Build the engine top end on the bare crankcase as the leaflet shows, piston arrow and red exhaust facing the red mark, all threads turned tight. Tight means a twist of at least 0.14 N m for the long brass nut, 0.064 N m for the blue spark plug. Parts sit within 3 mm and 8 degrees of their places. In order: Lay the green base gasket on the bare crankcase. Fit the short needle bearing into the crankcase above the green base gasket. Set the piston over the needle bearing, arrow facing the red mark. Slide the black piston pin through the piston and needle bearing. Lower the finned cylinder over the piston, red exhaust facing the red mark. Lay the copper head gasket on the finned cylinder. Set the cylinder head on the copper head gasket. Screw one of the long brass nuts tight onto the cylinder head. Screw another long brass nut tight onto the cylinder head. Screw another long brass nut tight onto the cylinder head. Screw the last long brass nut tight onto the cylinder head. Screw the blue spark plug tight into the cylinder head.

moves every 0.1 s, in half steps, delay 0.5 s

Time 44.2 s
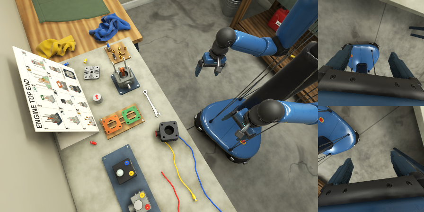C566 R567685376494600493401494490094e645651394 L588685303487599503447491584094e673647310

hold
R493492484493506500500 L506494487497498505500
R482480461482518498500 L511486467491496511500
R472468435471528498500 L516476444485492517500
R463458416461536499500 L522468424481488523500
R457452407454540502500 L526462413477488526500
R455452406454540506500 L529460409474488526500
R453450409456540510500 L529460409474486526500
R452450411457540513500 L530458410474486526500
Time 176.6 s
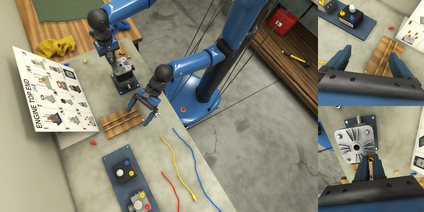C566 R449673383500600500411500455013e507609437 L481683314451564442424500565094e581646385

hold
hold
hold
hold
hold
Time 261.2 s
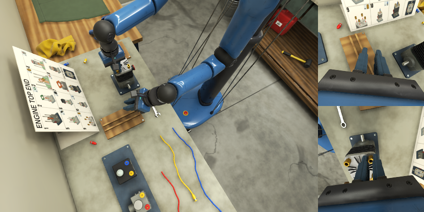C566 R456673369500600500412500452014e512607426 L468683328424564504505500600020e577647373

hold
hold
hold
hold
hold
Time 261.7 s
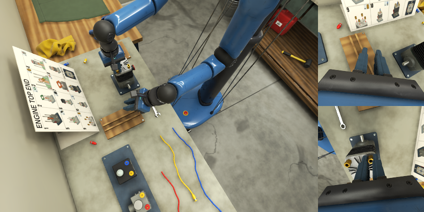C566 R456673369500600500412500453023e512607426 L468683328424564504505500600020e577647373

R499480513500494500500
R496462533500488500500
R492468566500478500503
R488484594500466500500
R485504606500460500500
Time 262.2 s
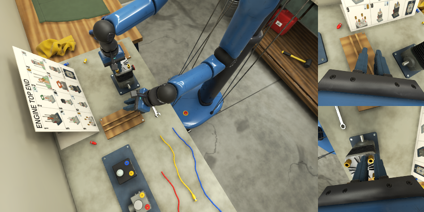C566 R456673369500600500412500453018e512607426 L468683328424564504505500600020e577647373

R485524606501460498500
R486544598501460498500
R488560587502460501500
R489572578502460501500
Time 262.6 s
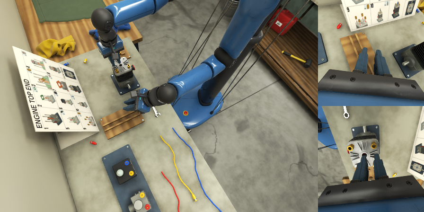C566 R454667382500600500421499439018e514617435 L468683328424564504505500600020e577647373

R491578575500460500500
R490580572500460500500
R490578569502462501500
R490566557502468501500
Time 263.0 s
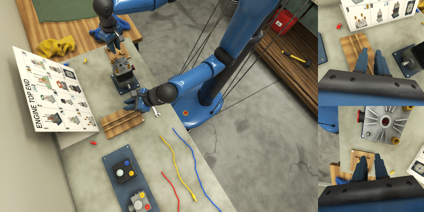C566 R451678406500600500446500416021e518626448 L468683328424564504505500600020e577647373

R495550542500476500500
R498526522500486500500
hold
hold
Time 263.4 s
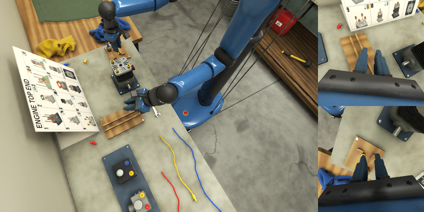C566 R449693420500600500470500404021e520631456 L468683328424564504505500600020e577647373

hold
R501512498
R501524498
R501526498
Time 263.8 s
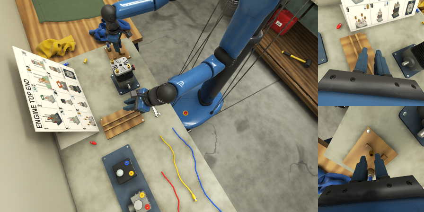C566 R448700426500600500482500402021e520632459 L468683328424564504505500600020e577647373

R501522498
R501520498
R501518498
R500510500
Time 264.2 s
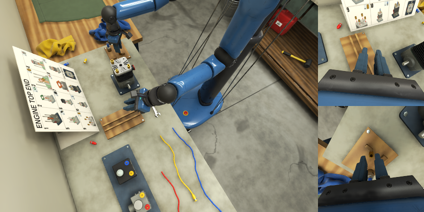C566 R448703426500600501482501402021e520631458 L468683328424564504505500600020e577647373

hold
hold
hold
R500500500499500502485
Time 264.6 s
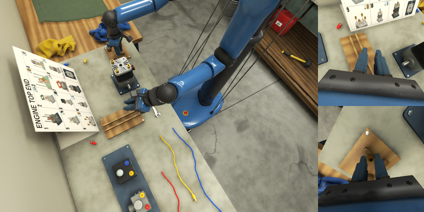C566 R448708425500600501482501402021e519631458 L468683328424564504505500600020e577647373

hold
hold
hold
R502500501
hold
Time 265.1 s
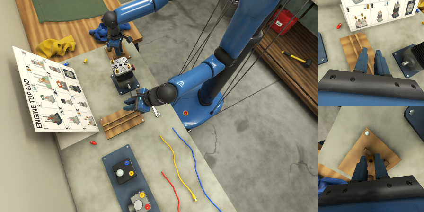C566 R448708425500600500482500402021e519631458 L468683328424564504505500600020e577647373

hold
hold
R503482495501486498500
R506464490501466498500
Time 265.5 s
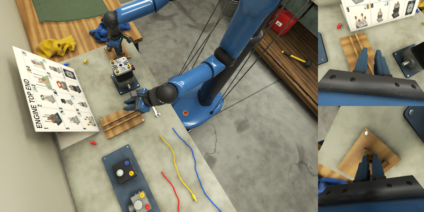C566 R448708425499600500482500402012e519631458 L468683328424564504505500600020e577647373

R507458481500438500500
R510460476500414500500
R511460471500406500500
R511462471500404500500
R511464471500404500500
R511464471498404499500
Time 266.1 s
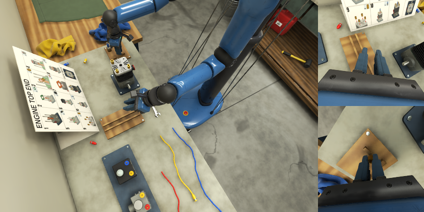C566 R449703424500600500500500400012e520632457 L468683328424564504505500600020e577647373

R510462473498402499500
R511462474500402500500
R513462472500404500500
R511464471500404500500
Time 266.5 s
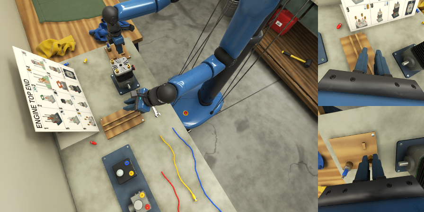C566 R452694417500600500573500431012e522632455 L468683328424564504505500600020e577647373

R511464471500404500500
R511464471500404500500
R511464471500404500500
R512464470500402500500
